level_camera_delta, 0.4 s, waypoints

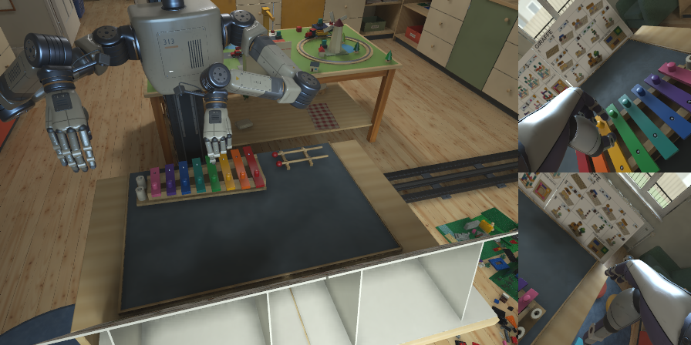R -397 468 610, 0 100 0, 38 0 -93, 96, tips 15 -12 123, 21 106 124, 4 106 125, -13 107 122, -28 104 102. L -133 602 751, 0 100 -7, -7 7 100, 13, tips 15 -27 124, 15 -67 125, 6 -44 74, -10 -40 66, -21 -39 60. Base. Camera 720, 0 66 75, 100 0 0

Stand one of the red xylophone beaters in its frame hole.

L500500500500500500570t500536500i505464500m498452551r500500500l500500500 B500500500
